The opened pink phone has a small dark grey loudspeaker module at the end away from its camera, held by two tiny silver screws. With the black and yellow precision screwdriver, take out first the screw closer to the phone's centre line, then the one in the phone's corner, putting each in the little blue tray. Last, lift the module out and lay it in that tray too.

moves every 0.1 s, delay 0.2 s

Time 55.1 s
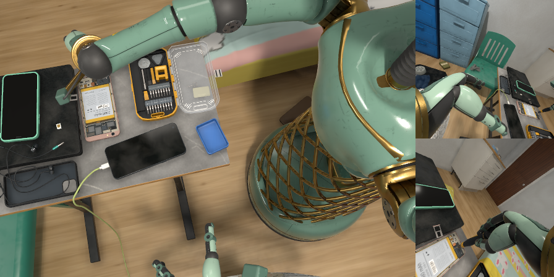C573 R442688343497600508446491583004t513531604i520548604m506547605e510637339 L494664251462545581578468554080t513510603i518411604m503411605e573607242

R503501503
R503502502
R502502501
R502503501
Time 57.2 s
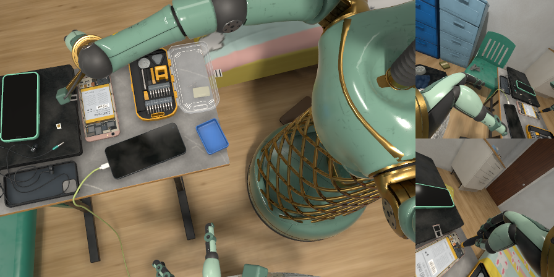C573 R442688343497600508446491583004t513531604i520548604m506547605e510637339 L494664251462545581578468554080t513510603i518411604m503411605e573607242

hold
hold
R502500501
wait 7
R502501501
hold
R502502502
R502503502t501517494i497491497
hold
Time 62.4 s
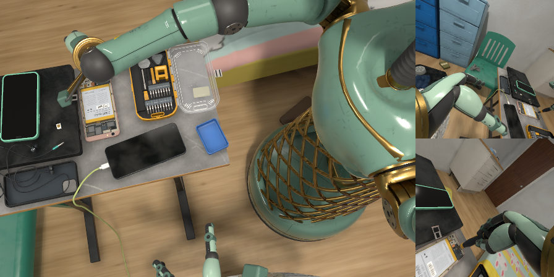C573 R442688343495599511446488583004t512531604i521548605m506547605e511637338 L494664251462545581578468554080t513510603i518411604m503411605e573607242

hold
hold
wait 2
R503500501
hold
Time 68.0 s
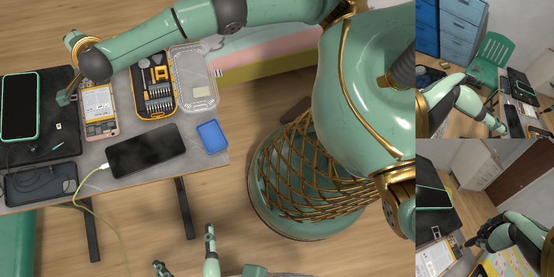C573 R442687343496599511446489584003t512531604i521548605m504546604e510638338 L494664251462545581578468554080t513510603i518411604m503411605e573607242

hold
R501500503496500501500
R502500504492499503500
R502501503494499503500
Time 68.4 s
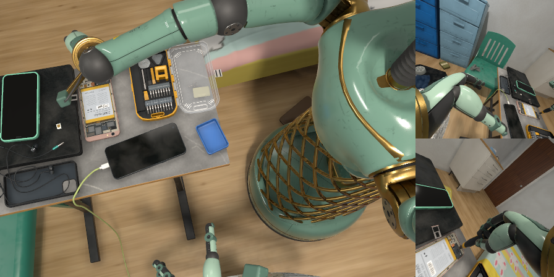C573 R442688343496599510446489584003t512531604i521548605m504546604e510637339 L494664251462545581578468554080t513510603i518411604m503411605e573607242

hold
hold
hold
hold
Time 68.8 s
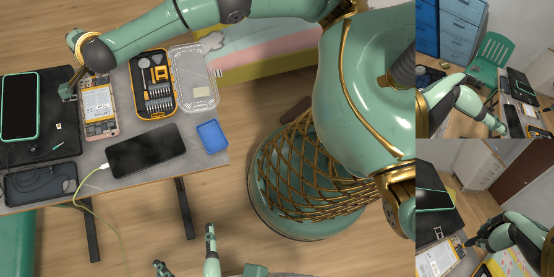C573 R442688343493600503446493584003t512531604i521548605m504546604e511634340 L494663252462545581578468554080t513510603i518411604m503411605e573607242

hold
R503500502
R503501502
R503501501
hold
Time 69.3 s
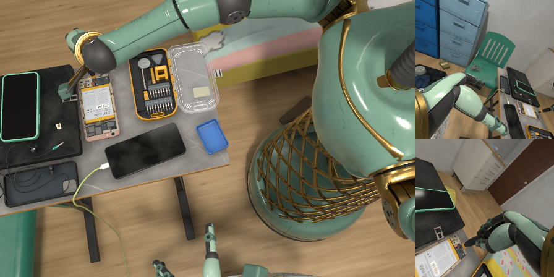C573 R442688343493600503446493584003t512531604i521548605m504546604e511633341 L494664252462545581578468554080t513510603i518411604m503411605e573607242

hold
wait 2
R501499501
hold
hold
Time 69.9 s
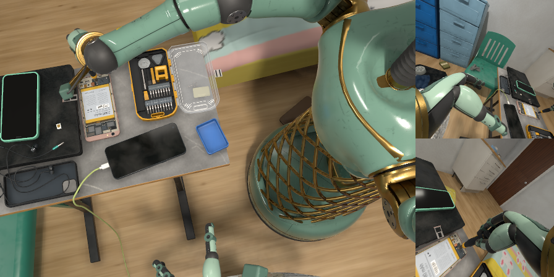C573 R443688343493600503446493584003t512531604i521548605m504546604e512633340 L494664252462545581578468554080t513510603i518411604m503411605e573607242

Ri497490496m501493497
hold
hold
hold
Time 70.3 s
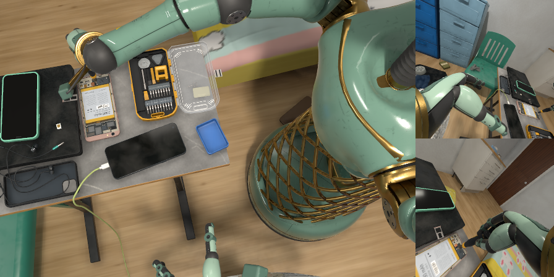C573 R442688343493600503446493584004t512531604i520548605m505547605e511633340 L494664251462545581578468554080t513510603i518411604m503411605e573607242

R503501502
hold
hold
hold
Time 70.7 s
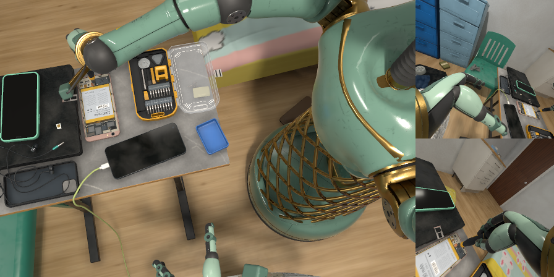C573 R443688343493600504446493584004t513531604i520549605m506547605e512633341 L494664251462545581578468554080t513510603i518411604m503411605e573607242

hold
R499498500503500497500
R498497499506500494500
R501500499504500495500
hold
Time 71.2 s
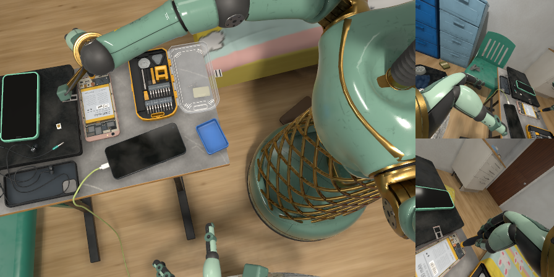C573 R442687343497600508445492583004t513531604i520549605m506547605e510638339 L494664252462545581578468554080t513510603i518411604m503411605e573607242

hold
hold
hold
hold
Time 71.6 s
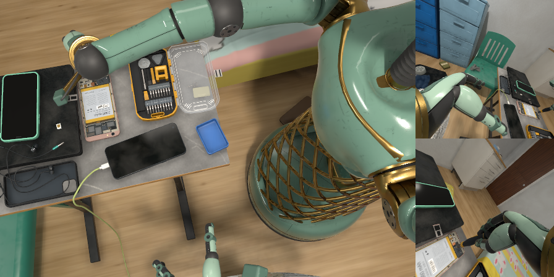C573 R442688343499600509445492583004t513531604i520549605m506547605e509640339 L494663252462545581578468554080t513510603i518411604m503411605e573607242

R502501502
R502502503
hold
hold
hold
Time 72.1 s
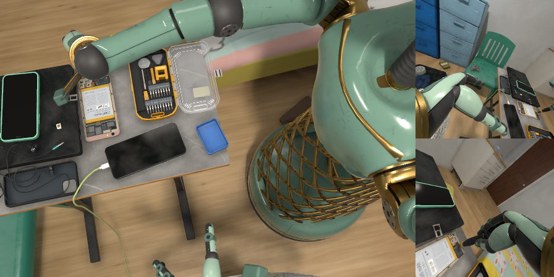C573 R442688343499600509445492583004t513531604i520549605m506547605e509640339 L494664252462545581578468554080t513510603i518411604m503411605e573607242

R503500502
hold
R503500502
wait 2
R503499502
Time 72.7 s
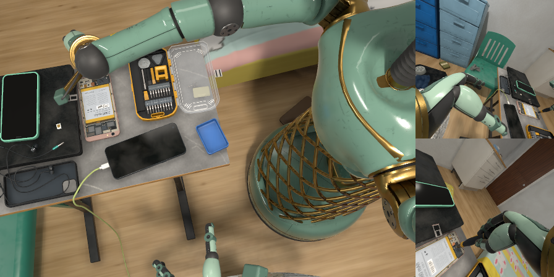C573 R442688343499600509445492583004t513531604i520549605m506547605e509639339 L494664251462545581578468554080t513510603i518411604m503411605e573607242

R503498502
R503498501501495501500
R503499500501489501500
R503499501501487501500
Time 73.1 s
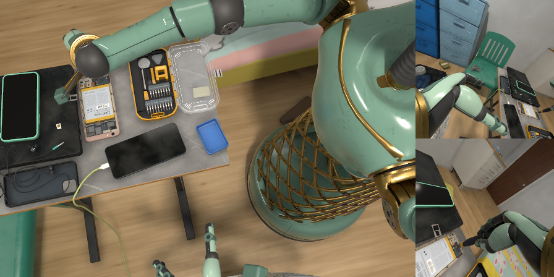C573 R442688343498600510443491582004t513531604i520549605m506547605e510637339 L494664252462545581578468554080t513510603i518411604m503411605e573607242

R503500501500488500500
R502500501500492500500
hold
Rt501517493i498491496
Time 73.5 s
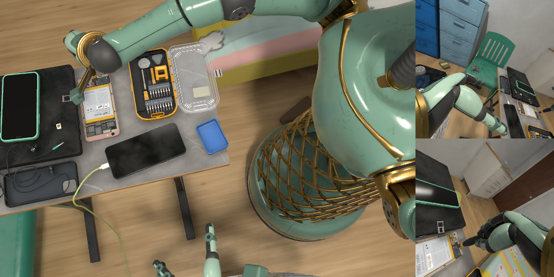C573 R443687343496599510430490571004t513531604i520549605m506547605e513630341 L494663252462545581578468554080t513510603i518411604m503411605e573607242

hold
hold
R502501501
R501502501
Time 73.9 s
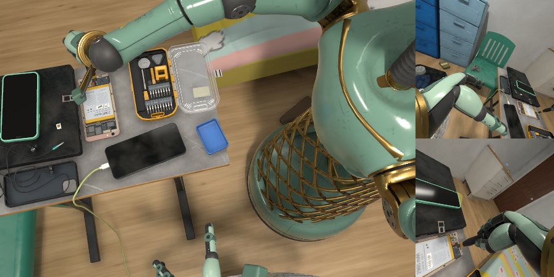C573 R443687343496599510430490571004t513531604i519549605m506547605e513630341 L494664251462545581578468554080t513510603i518411604m503411605e573607242

hold
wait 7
R502500502
hold
hold
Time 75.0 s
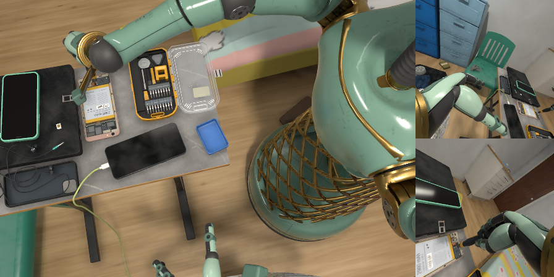C573 R443688343496599510430490571004t513531604i519549605m506547605e513630341 L494664251462545581578468554080t513510603i518411604m503411605e573607242

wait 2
R502501501
Ri499491497m499492495
R501502501
R501503501
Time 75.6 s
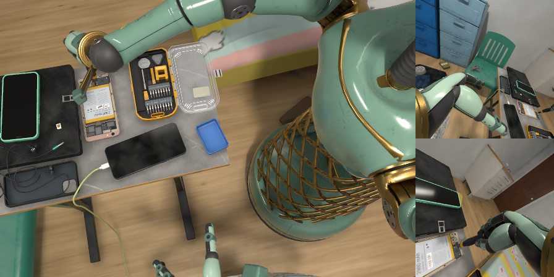C573 R443688343496599510430490571004t513531604i520549605m506547605e513630341 L494664251462545581578468554080t513510603i518411604m503411605e573607242

hold
hold
hold
R502499501
R502497501
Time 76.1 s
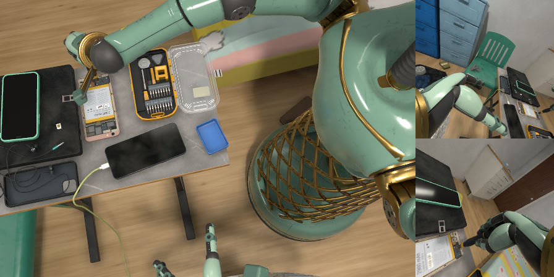C573 R443689343496599510430490571004t513531604i521549605m506547605e513631341 L494663251462545581578468554080t513510603i518411604m503411605e573607242

hold
hold
hold
R502501502
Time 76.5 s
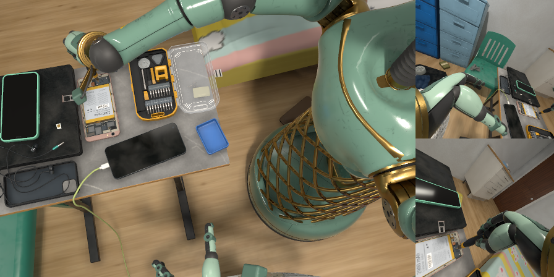C573 R443688343496599510430490571004t513531604i521549605m506547605e513630341 L494664252462545581578468554080t513510603i518411604m503411605e573607242

R501502502
hold
hold
R502500501
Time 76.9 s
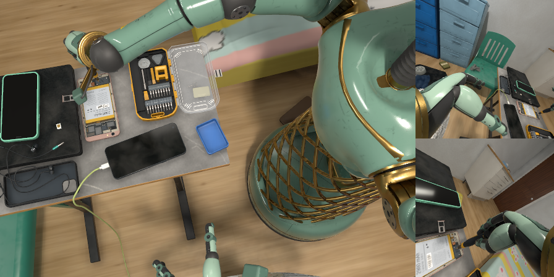C573 R443688344496599510430490571004t513531604i521549605m506547605e513631341 L494664252462545581578468554080t513510603i518411604m503411605e573607242

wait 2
Rt501514495m499492496
Rt500513495i498492497m499493496
Rt500511496i498493498m499494497
hold
Rt501510497i498494498
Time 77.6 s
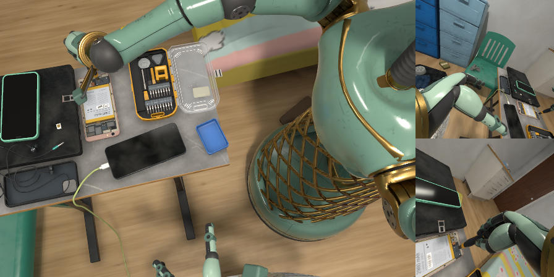C573 R443688344496599510430490571004t512531604i521549605m505547605e513630341 L494664251462545581578468554080t513510603i518411604m503411605e573607242

Rt501509497
Rm500495497
hold
Rm500495498
